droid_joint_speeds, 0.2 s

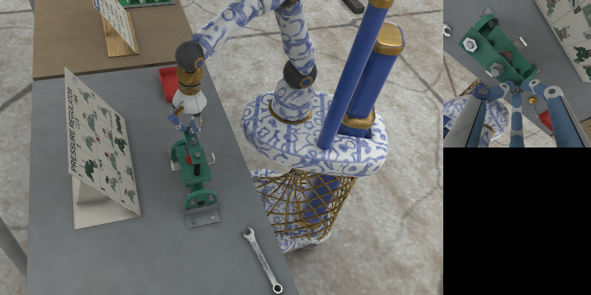R joints -25 17 24 95 -7 70 98, 374 309 220, 0 0 -100, 68 -73 0, 15, tips 0 -14 148, 14 8 147, -14 8 147. Torso joints 527. Base. Camera 222 1095 1063, 4 -65 -76, -99 -14 7

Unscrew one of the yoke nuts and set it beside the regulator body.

[0.36, 0.06, 0.47, -0.01, -0.17, 0.02, -1.92, 1.00, 0.000, 0.011, -0.008, -0.016, -0.008, -0.008, 0.016, -0.008, -0.009, 0.000, 0.000, 0.000, 0.00]
